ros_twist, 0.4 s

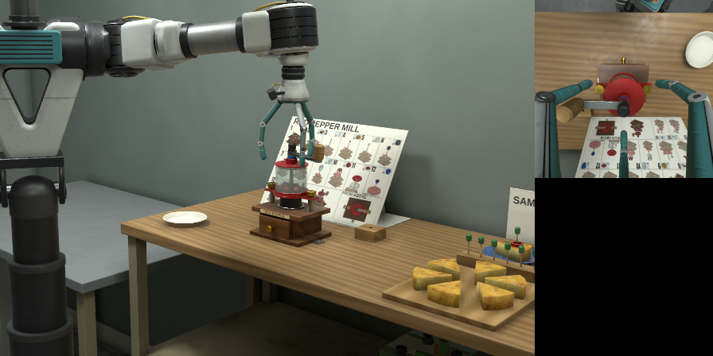R 137 -656 213, 1 -1 -100, 100 -2 1, 135, tips 0 -74 199, 64 37 200, -64 37 200. Base. Camera -1603 19 566, 92 -32 -21, -33 -94 1

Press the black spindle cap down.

twist: {linear: {x: 0.001, y: 0.001, z: -0.180}, angular: {x: 0.00, y: 0.00, z: 0.00}}
gripper: {position: 0.135}
thumb: {thumb_x: 0.000, thumb_y: 0.000, thumb_z: 0.000}
index: {index_x: 0.000, index_y: 0.000, index_z: 0.000}
middle: {middle_x: 0.000, middle_y: 0.000, middle_z: 0.000}
cmd_vel: {linear: {x: 0.000, y: 0.000}, angular: {z: 0.000}}
